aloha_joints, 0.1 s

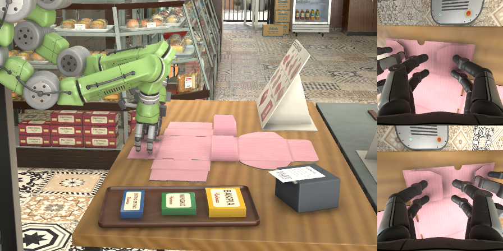R joints -10 -28 71 64 145 140 53, 413 -58 34, -11 29 -95, 4 96 29, 48, tips 18 -32 147, 18 32 146, -18 32 146, -18 -32 147. L joints -10 -32 80 55 69 -135 -24, 412 62 34, -12 -29 -95, -3 96 -29, 47, tips 18 32 147, 18 -32 147, -18 -32 147, -18 32 147. Torso joints 680. Base. Camera 651 -1790 571, -6 96 -27, 100 6 0
[-0.173, -0.557, 1.396, 0.964, 1.204, -2.357, -0.423, 0.38, 0.018, 0.032, 0.147, 0.018, -0.032, 0.147, -0.018, -0.032, 0.147, -0.018, 0.032, 0.147, -0.180, -0.485, 1.238, 1.112, 2.527, 2.452, 0.932, 0.38, 0.018, -0.032, 0.147, 0.018, 0.032, 0.146, -0.018, 0.032, 0.146, -0.018, -0.032, 0.147, 0.680, 0.000, 0.000, 0.000]

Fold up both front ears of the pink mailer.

[-0.154, -0.574, 1.436, 0.954, 1.235, -2.392, -0.412, 0.38, 0.018, 0.031, 0.147, 0.018, -0.031, 0.146, -0.018, -0.032, 0.147, -0.018, 0.030, 0.147, -0.161, -0.504, 1.282, 1.101, 2.502, 2.494, 0.888, 0.38, 0.018, -0.031, 0.146, 0.018, 0.032, 0.146, -0.018, 0.032, 0.146, -0.018, -0.031, 0.147, 0.680, 0.000, 0.000, 0.000]
